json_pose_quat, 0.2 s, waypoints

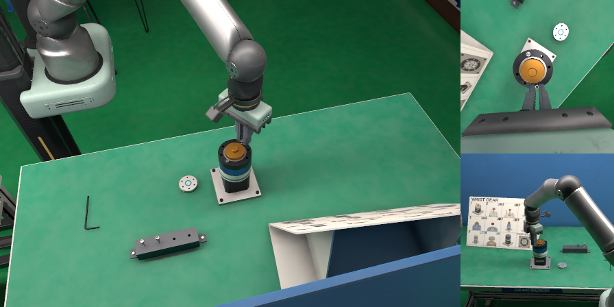R 443 -411 145, 0 1 -100, -60 80 1, 7. Camera 291 -962 827, 13 60 -79, 97 -23 -2
{"arm": {"position": [0.443, -0.411, 0.145], "rotation": [0.001, -0.313, 0.950, 0.003], "gripper": 0.007}}

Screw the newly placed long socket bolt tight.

{"arm": {"position": [0.444, -0.414, 0.145], "rotation": [0.002, -0.096, 0.995, -0.001], "gripper": 0.000}}
